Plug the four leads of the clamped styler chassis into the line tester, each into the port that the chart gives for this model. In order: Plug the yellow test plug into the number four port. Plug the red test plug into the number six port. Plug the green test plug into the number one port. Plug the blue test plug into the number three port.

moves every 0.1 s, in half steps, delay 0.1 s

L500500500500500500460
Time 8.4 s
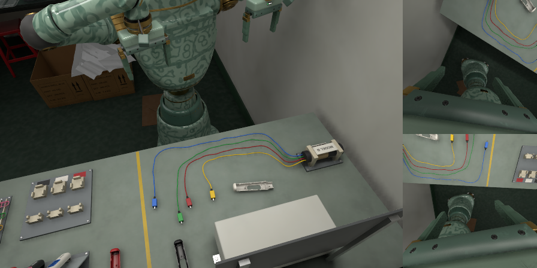C551 R453614400500600500413500450110e385582405 L543618453500600501414501450110e580572513

L502512489498502498460
L502530471494508499460
L504548452489514498460
L507562439487516497462
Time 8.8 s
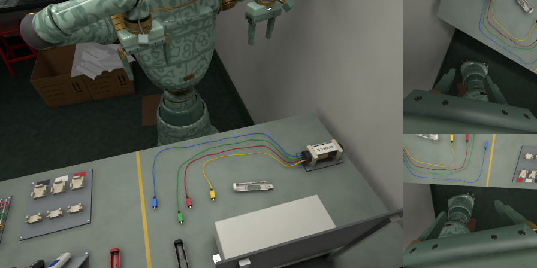C551 R453614400500600500413500450110e385582405 L543621450501600499412500452065e580574511

R498498502 L507572431485518495500
R498498502 L507572429485518495500
L507572429485518495500
L507572427483518498500
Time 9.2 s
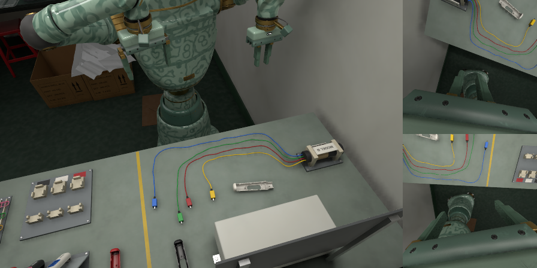C551 R453613400499600500413500450110e385582405 L545638434503599488406499465027e583585502

L507574427483518498500
L507572429483520496500
L507572429483520496500
L505572427483518496500
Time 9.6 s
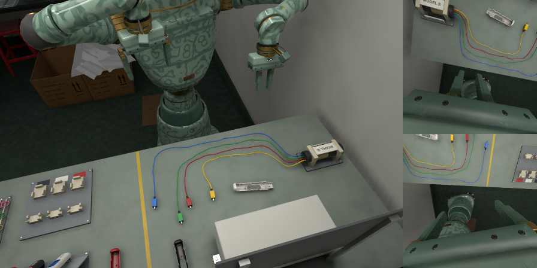C551 R453614400499600500413500450110e385582405 L547654419503597477402498479027e583599494

L505570429483518496500
L506566435485516495500
L507554445487514497500
L505542456489512498500
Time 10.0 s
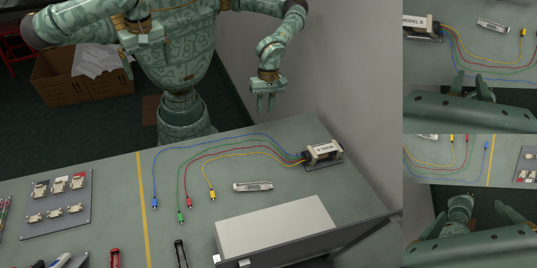C551 R453614400499600500413500450110e385582405 L548669404502594467400500491027e580612487

L502528471491508498500
L501514485
L501504494
hold
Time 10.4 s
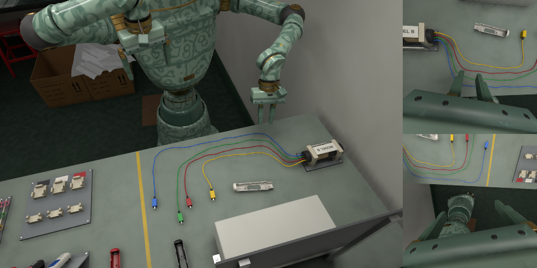C551 R453614400499600500413500450110e385582405 L548674399502593463400500496027e578618484

hold
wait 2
L498498502
L498496502
hold
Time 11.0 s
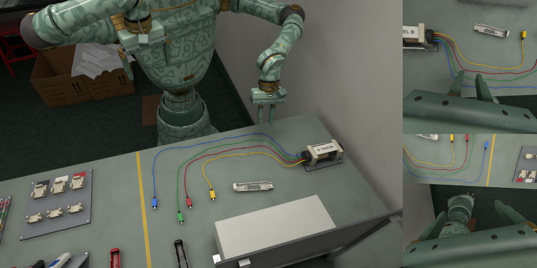C551 R453614400499600500413500450110e385582405 L548674399502593463400500496027e578618484

hold
hold
B501499498
B503497493
B507493485
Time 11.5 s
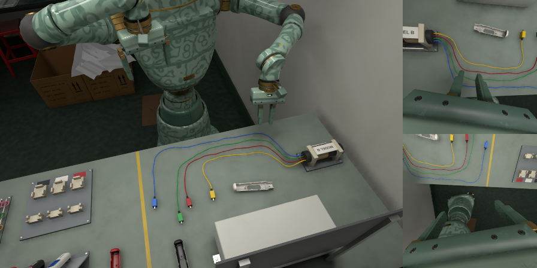C551 R453613400499600500413500450110e385582405 L548674398502593463400500496027e578618484

B510490478
B514487471
B516484465
B518481459
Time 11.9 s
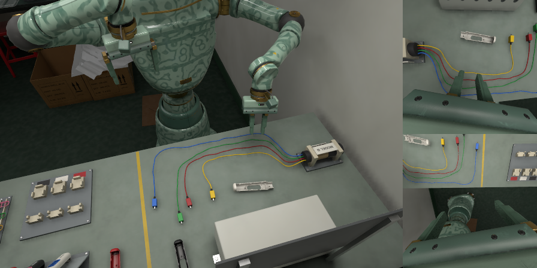C551 R442613394499600500410500457110e377582404 L537674385499593463400500504027e574618471

B520479456
B522478453
B522477451
B522476449
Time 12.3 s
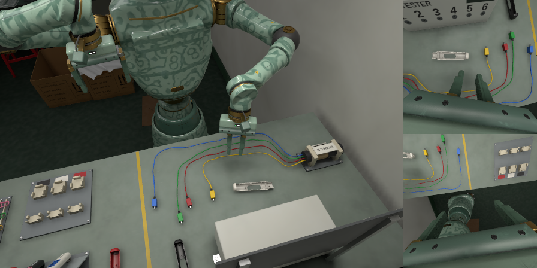C551 R422614384500600501405500469110e359582403 L514674363494593463401500517027e563618444

L498498502 B522477450
B522477451
B521479454
B519481459
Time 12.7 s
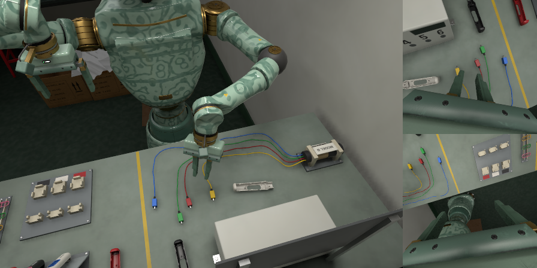C551 R398614377500600501401500484110e338582406 L486674343489593465405500532027e547618415

B517483463
B515485468
B512488474
B508491481
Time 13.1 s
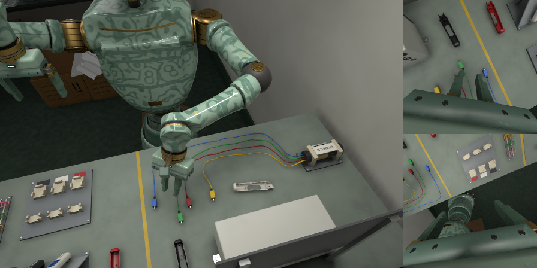C551 R380614375500600501400500494110e323582409 L465674331485593466409500541027e532618395

B505495489
hold
hold
hold
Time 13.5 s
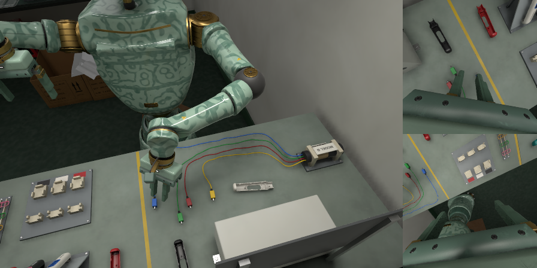C551 R376614374500600501400500497110e318582411 L459674328484593466410500544027e526618389

hold
hold
hold
hold
L514506509500494500500
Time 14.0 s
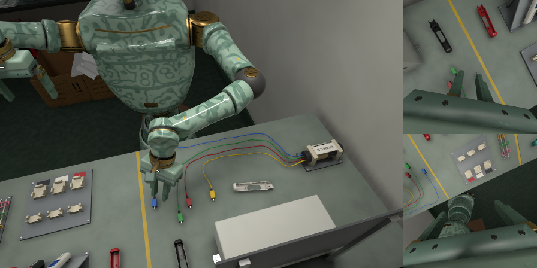C551 R376614374500600501400500497110e318582411 L459674328484593466410500544027e526618389

L528512516498486500500
L546520525498480500500
L558526532498474500500
L565530537498470500500
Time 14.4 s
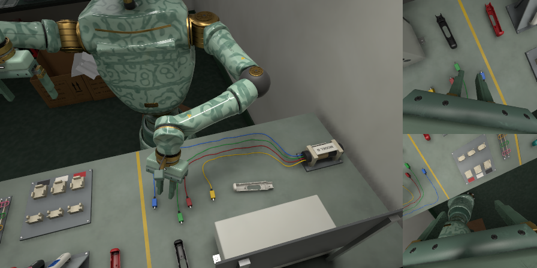C551 R376614374500600501400500497110e318582411 L463676330486592464407501538027e531619392

L570532538498468500500
L572534540498468500500
L572532540498468500500
L570532538498468500500
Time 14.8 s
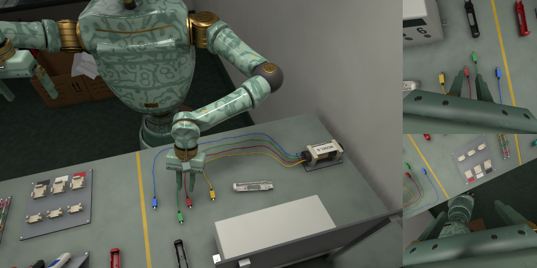C551 R376614374500600501400500497110e318582411 L479683339495592460401501514027e542621399

L563528535498472500500
L551524530498478500500
L538518523498482500500
L523510513500488500500
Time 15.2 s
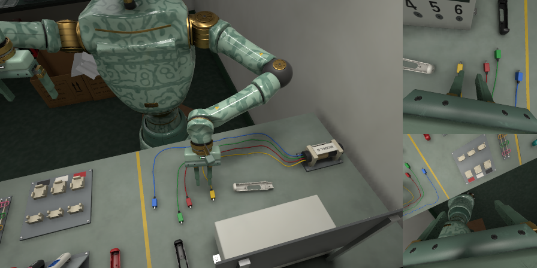C551 R376614374500600501400500497110e318582411 L491689346502591458400500494027e551623407

L511504506
hold
hold
hold
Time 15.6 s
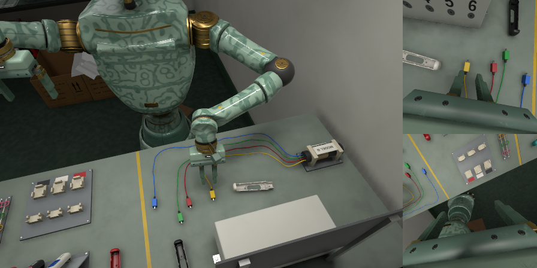C551 R376614374500600501400500497110e318582411 L496691349505591458401500487027e552624409

L505512493500498500500
L509526486500496500500
L514538481500496500500
L514544479498496500500
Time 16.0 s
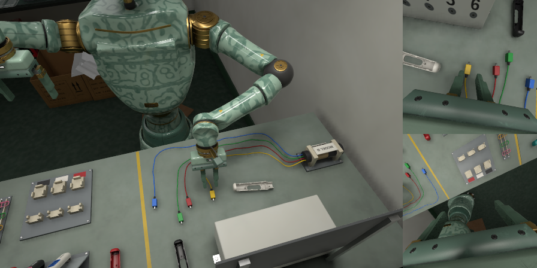C551 R376614374500600501400500497110e318582411 L497695347506591459401500486027e552625409

L511542483
L506536490
L503526497
L500518500e495502495
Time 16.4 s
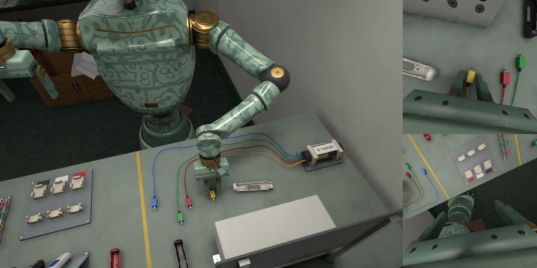C551 R376614374500600501400500497110e319582411 L499704343507591458401500484027e550630408

hold
hold
L500500502
L500500502500500500473
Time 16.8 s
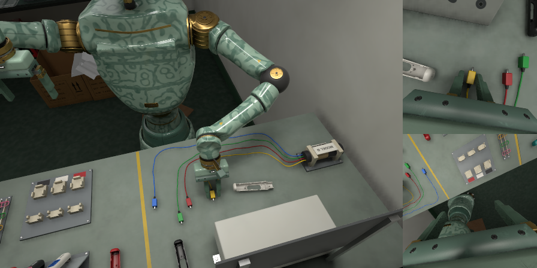C551 R376614374500600501400500497110e319582411 L499705343507590458401500484027e550630408

hold
hold
hold
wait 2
L506480499
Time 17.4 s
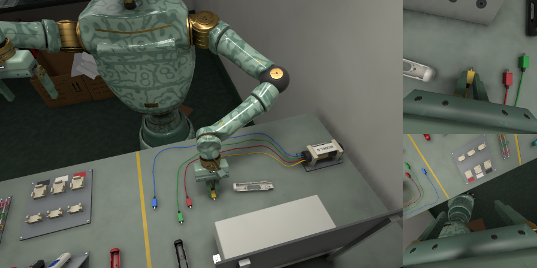C551 R376614374500600501400500497110e319582411 L499705344507590458401500484015e550630408

L513460495
L525446491500498500500
L536440488500494500500
L553446480500492500500
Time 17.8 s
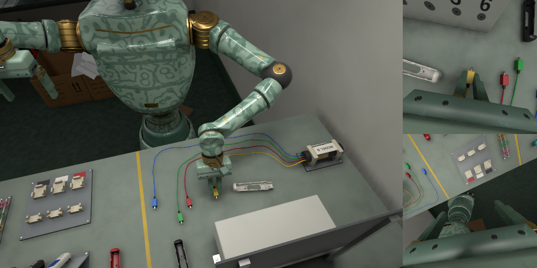C551 R376614374500600501400500497110e319582411 L502698342507590458401500484015e552627409

L570456473500492500500
L579476468500492500500
L583494466500492498500
L572506466500494498500
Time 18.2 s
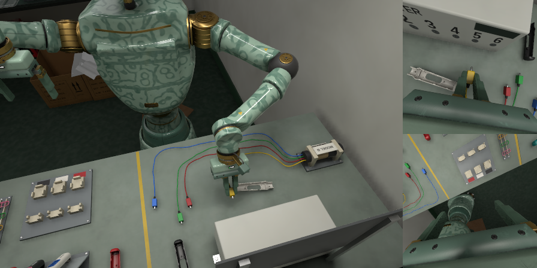C551 R376613374500600501400500497110e318582411 L516690337509591459402500478015e556622413

L557514469500496500500
L537522473
L520522479498498498500
L508514488
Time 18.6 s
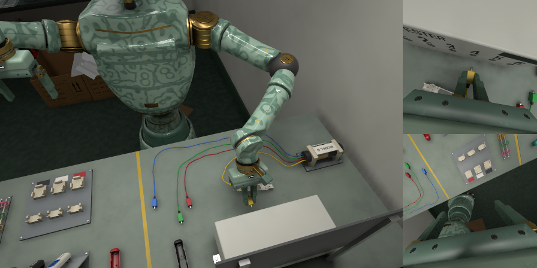C551 R376614374500600501400500497110e318582411 L529693330511591460403500475015e556624414

hold
L500500500
hold
hold
hold
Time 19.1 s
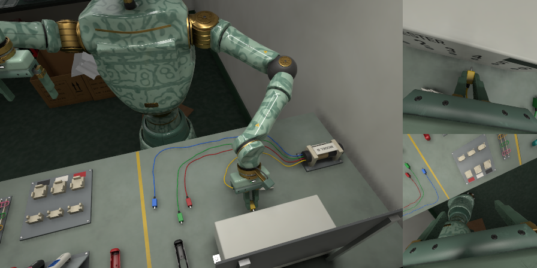C551 R376613374500600501400500497110e319582411 L530695329511590459403500474015e555625413

L502500489500502502500
L501502477
L501502475
L504498479e489494486
